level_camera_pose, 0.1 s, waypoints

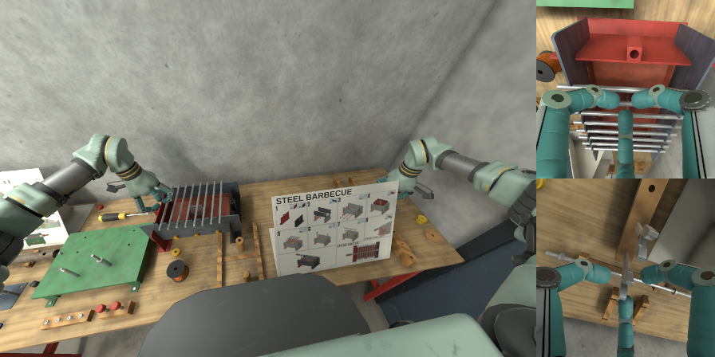R 472 583 450, 0 100 0, -100 0 1, 36, tips 0 -26 132, 22 13 132, -23 13 133. L -376 532 392, 17 99 1, -64 10 76, 16, tips 0 16 133, 14 -8 133, -14 -8 133. Base. Camera 1522, 0 72 69, 100 0 0
R618646363500600500400500501036t500500500i500500500m500500500 L406633348517599501436510576016t500500500i500500500m500500500 B500500500

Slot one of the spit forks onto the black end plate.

R618653362500600500400500501036t500501500 Lm499499500
